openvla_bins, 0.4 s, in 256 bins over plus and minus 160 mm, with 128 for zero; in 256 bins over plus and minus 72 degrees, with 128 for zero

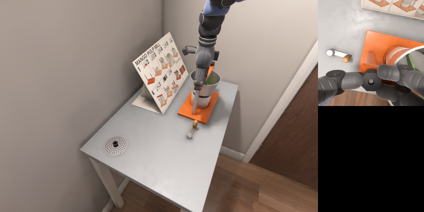R 172 -93 718, 1 73 68, 32 -65 69, 18, tips 0 -23 159, 15 18 159, -15 18 159. Base. Camera 618, -1 -74 -68

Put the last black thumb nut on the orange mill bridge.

127 129 129 128 175 172 6 128 128 128 128 128 128 128 128 128 128 128 128
